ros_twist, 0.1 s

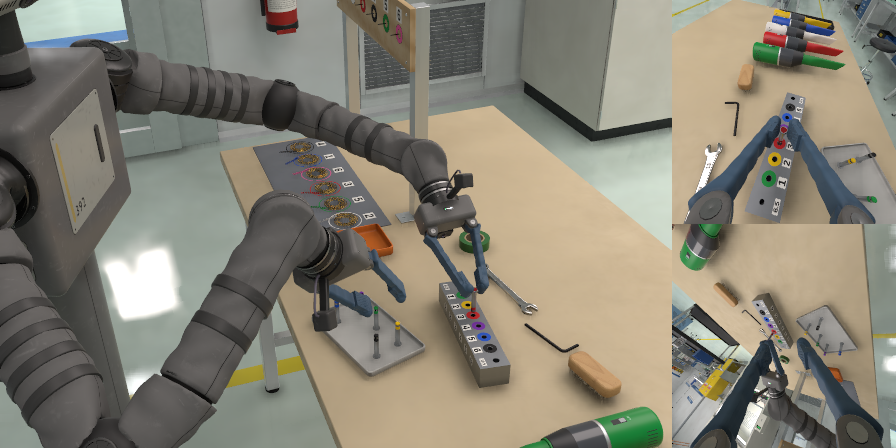R 552 -93 204, 44 47 -76, -87 0 -50, 41. L 700 84 100, 35 -76 -55, -91 -42 0, 11. Camera 617 -1041 910, -11 85 -52, 99 10 -4

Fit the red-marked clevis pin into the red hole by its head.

right_twist: {linear: {x: 0.000, y: 0.000, z: 0.000}, angular: {x: 0.00, y: 0.00, z: 0.00}}
right_gripper: {position: 0.041}
left_twist: {linear: {x: 0.000, y: 0.000, z: -0.016}, angular: {x: 0.02, y: 0.04, z: 0.00}}
left_gripper: {position: 0.000}
